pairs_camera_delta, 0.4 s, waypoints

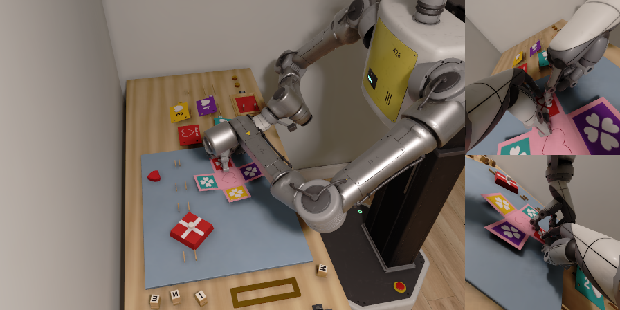R 39 0 1378, -18 76 62, -93 7 -36, 0, tips 27 85 102, 31 119 131, 6 44 70, -11 41 63. L -34 23 1344, 13 69 71, 37 63 -68, 25, tips 15 -21 122, 17 -78 123, 7 -47 74, -11 -45 67. Base. Camera 942, 0 -73 -68

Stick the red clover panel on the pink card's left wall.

R: position x=+0 y=+4 z=+3 thumb thumb_x=+0 thumb_y=+0 thumb_z=+1 index index_x=+0 index_y=+0 index_z=+0 middle middle_x=+0 middle_y=+0 middle_z=-1 ring ring_x=+0 ring_y=+0 ring_z=+1 | L: position x=+0 y=+1 z=+1 rotation rx=+0.1 ry=-0.1 rz=+0.1 grip=+4 thumb thumb_x=+0 thumb_y=+3 thumb_z=+1 index index_x=-1 index_y=-4 index_z=+1 middle middle_x=+0 middle_y=+0 middle_z=+5 ring ring_x=+0 ring_y=+1 ring_z=+4 | base forward=+0 left=+0 turn_left=+0.0
